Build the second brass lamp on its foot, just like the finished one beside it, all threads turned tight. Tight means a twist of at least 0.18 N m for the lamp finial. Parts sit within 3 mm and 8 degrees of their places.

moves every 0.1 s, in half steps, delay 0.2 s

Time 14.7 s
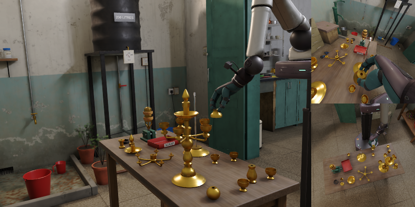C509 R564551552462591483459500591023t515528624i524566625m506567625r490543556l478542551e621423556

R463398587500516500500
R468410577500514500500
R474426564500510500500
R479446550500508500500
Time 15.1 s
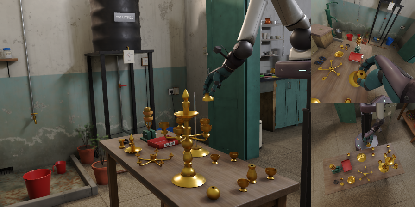C509 R558534567461591486467500594023t516528624i524566625m506567625r490543556l478542551e628413567

R485464535
R491480522
R498490511501502502500
hold
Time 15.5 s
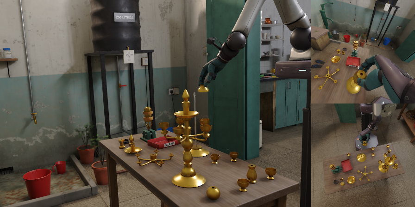C509 R555529572461591487470500595023t516528624i524566625m506567625r490543556l478542551e631410572

hold
hold
hold
hold
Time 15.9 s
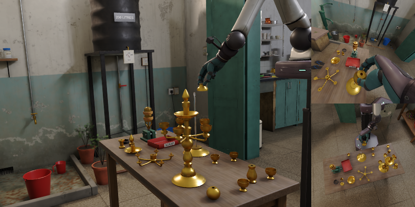C509 R555529572460591488470500595023t516528624i524566625m506567625r490543556l478542551e631409572

R493498511
R482500521
R466500535
R456502543499500498500
R458504542
R468506535
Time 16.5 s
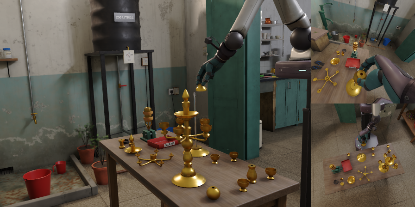C509 R551529576460591488470500595023t516528624i524566625m506567625r490543556l478542551e629411573

R482506521
hold
hold
R501498502
